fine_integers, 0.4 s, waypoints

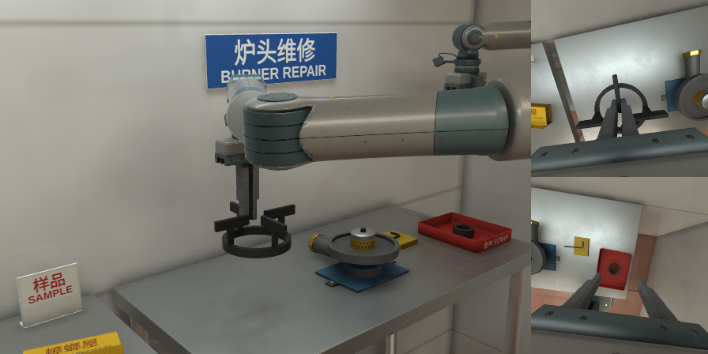R 586 -276 288, 0 0 -100, 0 -100 0, 84. L 629 431 191, 1 1 -100, -4 -100 -1, 9. Base. Camera -298 1096 559, 77 -59 -24, -61 -79 -2
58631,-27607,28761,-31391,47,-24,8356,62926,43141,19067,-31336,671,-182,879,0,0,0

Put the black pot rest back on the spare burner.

58596,-27668,28743,-31373,46,-36,8356,59973,25943,19531,-30602,7162,-27,3,-9,9,3
